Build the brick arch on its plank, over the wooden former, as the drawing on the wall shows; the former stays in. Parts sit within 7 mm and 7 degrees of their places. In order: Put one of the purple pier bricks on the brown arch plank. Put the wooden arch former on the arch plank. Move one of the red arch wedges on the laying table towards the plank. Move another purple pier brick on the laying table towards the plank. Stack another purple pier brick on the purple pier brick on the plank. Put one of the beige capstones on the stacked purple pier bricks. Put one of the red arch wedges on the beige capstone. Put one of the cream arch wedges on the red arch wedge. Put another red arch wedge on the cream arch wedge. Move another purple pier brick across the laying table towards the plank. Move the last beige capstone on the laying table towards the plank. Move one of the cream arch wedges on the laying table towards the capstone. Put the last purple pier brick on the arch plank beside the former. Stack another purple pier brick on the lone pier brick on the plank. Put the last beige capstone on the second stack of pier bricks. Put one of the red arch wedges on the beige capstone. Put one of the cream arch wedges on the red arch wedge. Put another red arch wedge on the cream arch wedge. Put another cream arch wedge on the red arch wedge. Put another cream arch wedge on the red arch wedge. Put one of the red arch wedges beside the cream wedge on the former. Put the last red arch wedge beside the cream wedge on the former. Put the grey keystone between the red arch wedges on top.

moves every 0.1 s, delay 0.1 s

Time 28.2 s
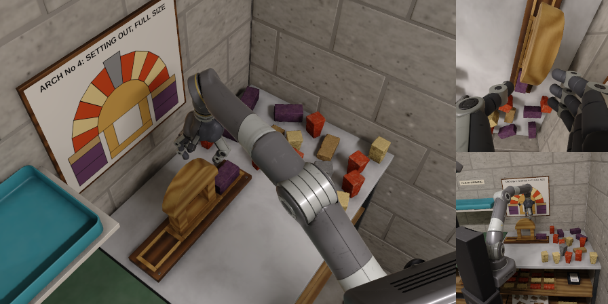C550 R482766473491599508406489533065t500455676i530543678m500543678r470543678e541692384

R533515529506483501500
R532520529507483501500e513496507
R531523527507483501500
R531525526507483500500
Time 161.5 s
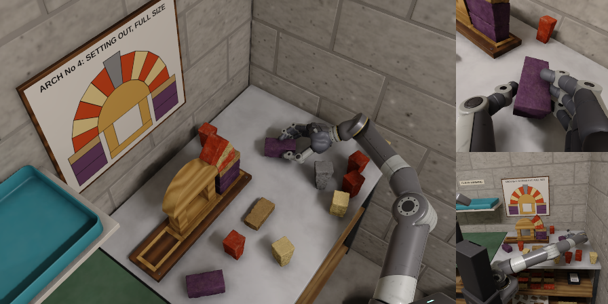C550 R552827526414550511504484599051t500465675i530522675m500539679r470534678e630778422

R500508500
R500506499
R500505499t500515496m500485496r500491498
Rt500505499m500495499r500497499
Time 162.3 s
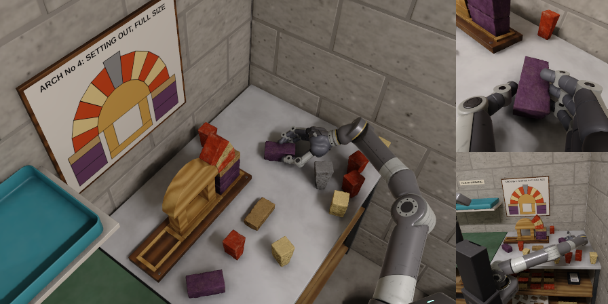C550 R552831526414549511504484599056t500462675i530524675m500541679r470536678e630780423

Rt500489500i500518502m500510500r500510500
Rt500491500i500518502m500506499
Ri500515502m500501499
R501502500i500508501m500498500
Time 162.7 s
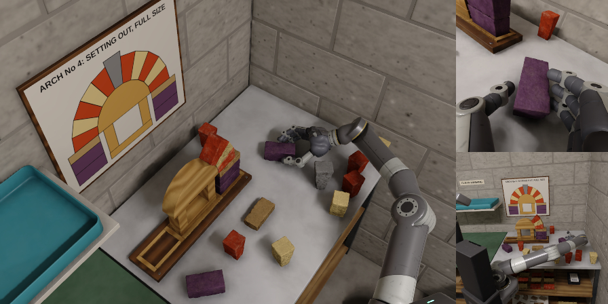C550 R552831526414549511504484599071t500454675i530540677m500548678r470544678e630780423

hold
hold
hold
R501493499e502499499
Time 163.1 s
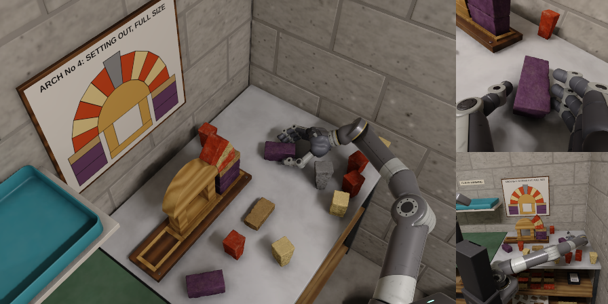C550 R553831526414549511504484599071t500452675i530545678m500546678r470546678e630780423

R503486499500500499500e502494498
R503482500499501495500
R499481502499502491500
R496483502498502487500
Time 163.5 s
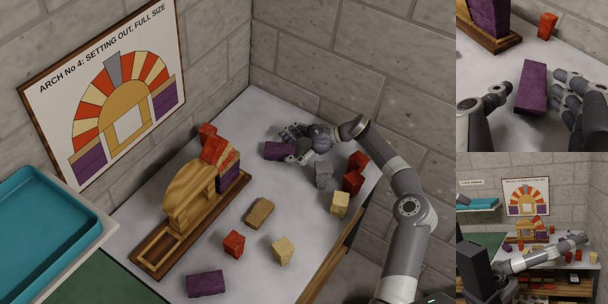C550 R554825526416554512504485599071t500452675i530546678m500546678r470546678e628774422

R497485502498502484500
R495487502498503483500
R494491501499503483500
R495494500499503483500
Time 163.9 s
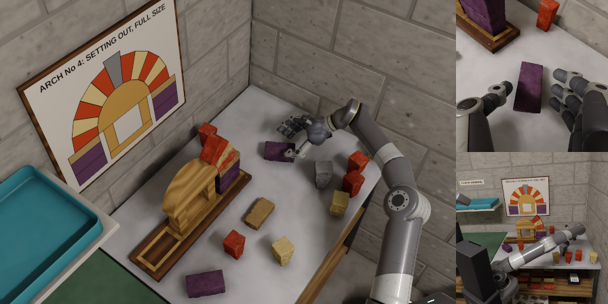C550 R552819527434574513505487599071t500452675i530546678m500546678r470546678e617763421

R495496500499504482500
R494497500499504482500
R493498499499504483500
R494499500499504483500
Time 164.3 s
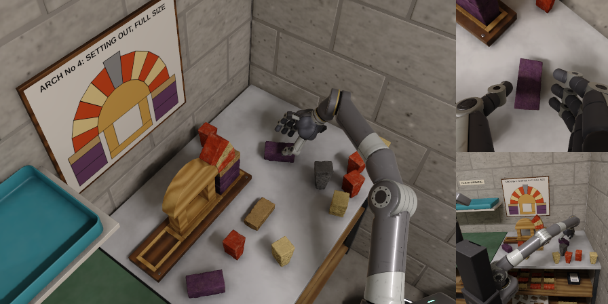C550 R550818527453587515507487599071t500452675i530546678m500546678r470546678e603756421

R494500500500504482500
R493500500500503482500
R494500499500503483500
R494501500500504484500
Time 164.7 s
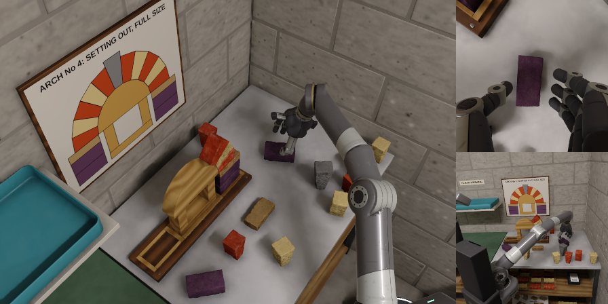C550 R548818527478596516509485599071t500452675i530546678m500546678r470546678e589755421

R495501499500504485500
R496502499500503488500
R497503500500502491500
R498502500500501495500
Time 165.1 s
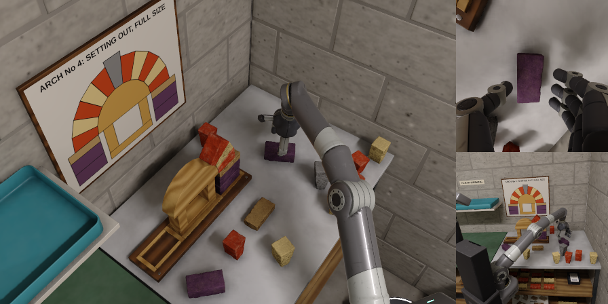C550 R547819527500599517511483598071t500452675i530546678m500546678r470546678e578758422

R499501500500500498500
hold
R500500500
hold
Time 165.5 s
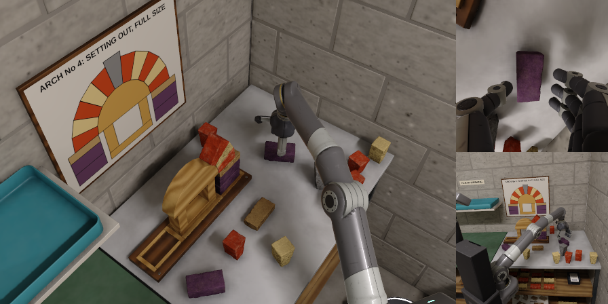C550 R547819527502599517511483598071t500452675i530546678m500546678r470546678e577758422

hold
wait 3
R499509500
R499519500
R500524500
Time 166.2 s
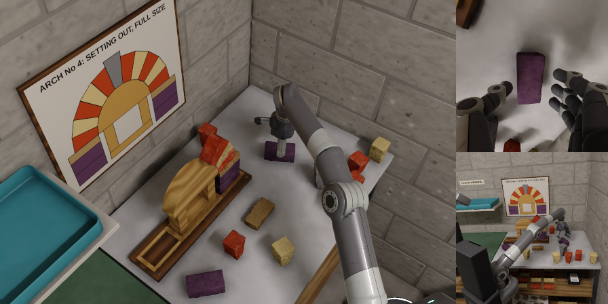C550 R546823527502599517511483598071t500452675i530546678m500546678r470546678e577759422

R500522500t500504501i500496500m500496500r500496501
R500517500t500512501i500488500m500488500r500488501
R500512500t500512500i500488500m500488500r500488500
R500506500t500501500i500499500m500499500r500499500
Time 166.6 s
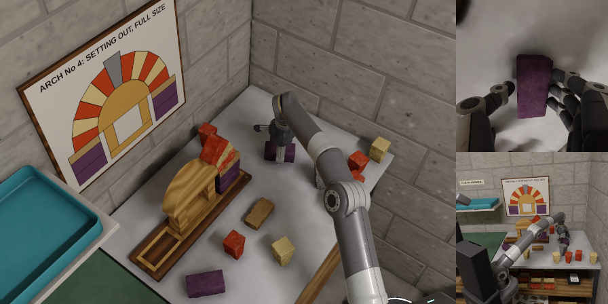C550 R546831527502599517511483598054t500460676i530537678m500538678r470537678e578759423

Rt500506498i500498499m500498499r500498499
Rt500515496i500493498m500493498r500493498
Rt500523493i500488497m500488497r500488497
R500499500t500521495i500488498
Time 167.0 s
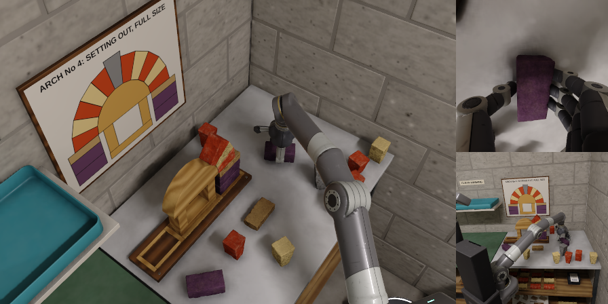C550 R546832527502599517511483598051t500462675i530537677m500537678r470537678e579759423

R500493500t500521495i500487498m500488498r500487498
R500485499
R498476496501499500500t500522494i500488498r500488498e502493496
R496471491501497500500e504487493
R493470483500495501500e505476487
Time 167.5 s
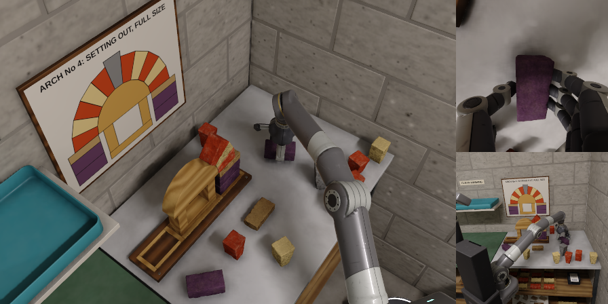C550 R545824525502598517509483598051t500462676i530536678m500536678r470536678e579756421

R490472476500494501500e507469482
R489479474500494500500
R490487477500495500500
R494493487
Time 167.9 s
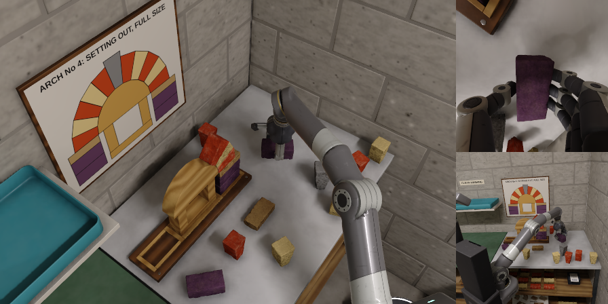C550 R541816516500598518501482598051t500462676i530536678m500536678r470536678e582744413

R499496495
hold
hold
hold
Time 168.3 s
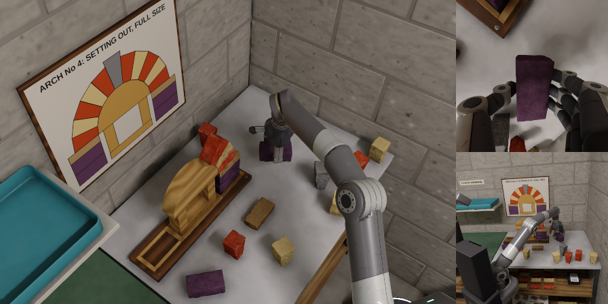C550 R540815514499598518500482598051t500462676i530536678m500536678r470536678e582743412

hold
R494496488500498500500
R488494474500496500500
R482490463500495501500
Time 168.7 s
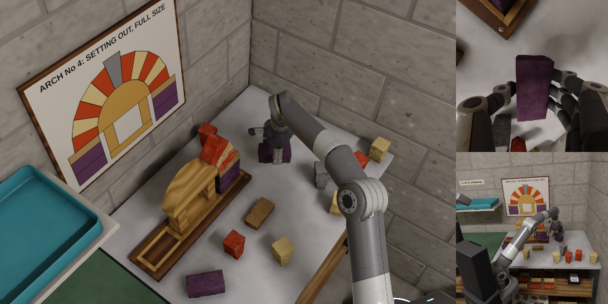C550 R537814507498598518496482598051t500462676i530536678m500536678r470536678e583739409

R480490458500494501500
R478491455500493500500
R476490453500492500500
R474490454500492500500
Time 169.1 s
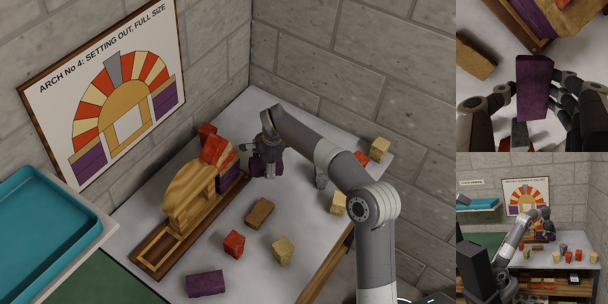C550 R526811487496598518485481597051t500462676i530536678m500536678r470536678e584727396

R474491455500492500500e501483475
R472491456500492501500
R472491456500492501500
R470491457500491500500
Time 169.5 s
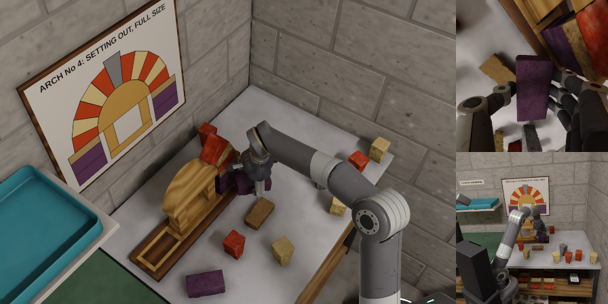C550 R515808470493598519475480595051t500462676i530536678m500536678r470536678e584720384

R469492457500491500500
R469492458500492500500
R469491458500492500500
R469492459500492501500
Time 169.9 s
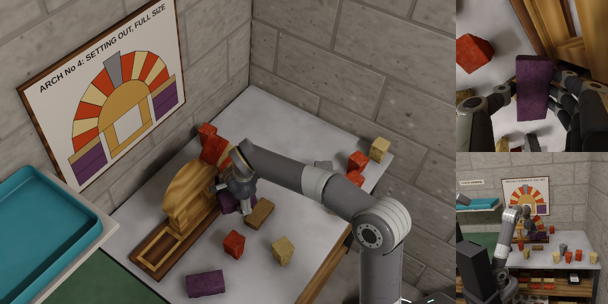C550 R501805451491598519463479590051t500462676i530536678m500536678r470536678e581716376

R469493458500491501500
R468493459501491500500e495497491
R467494460501491500500
R467496460500491501500
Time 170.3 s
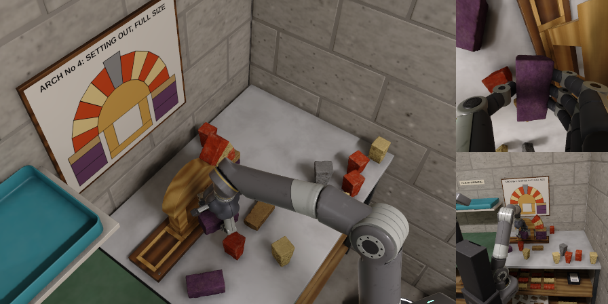C550 R486803433488598518451478584051t500462676i530536678m500536678r470536678e578714371

R466497460500491501500
R464499462501491501500
R462502466501490501500
R459505473500490501500
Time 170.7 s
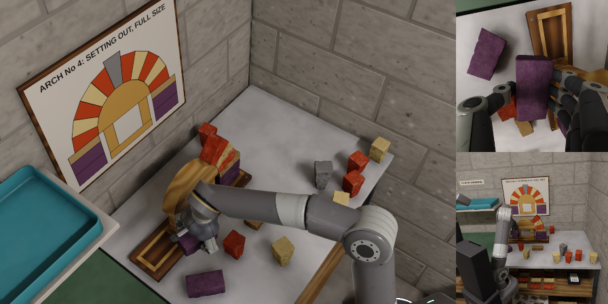C550 R470804416484597518439477576051t500462676i530536678m500536678r470536678e572715371

R455507482500489501500
R454511498500489501500
R456514513499490502500
R463517523499491502500e473530532
